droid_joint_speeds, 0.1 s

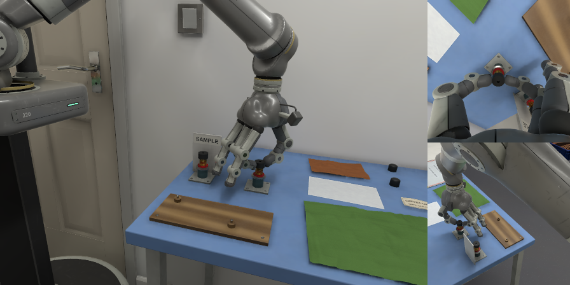R joints -45 50 -42 91 22 64 105, 638 167 57, 0 0 -100, -67 -74 0, 23, tips 0 -25 157, 30 95 176, 0 21 160, -30 96 176. Torso joints 723. Camera 745 -451 326, -32 89 -33, 93 35 4

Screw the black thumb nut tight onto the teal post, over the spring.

[0.21, -0.13, 0.33, 0.00, -0.28, -0.13, -1.04, 0.81, 0.000, -0.016, 0.000, 0.000, 0.000, 0.000, 0.000, 0.000, 0.000, 0.000, 0.000, 0.000, 0.000]
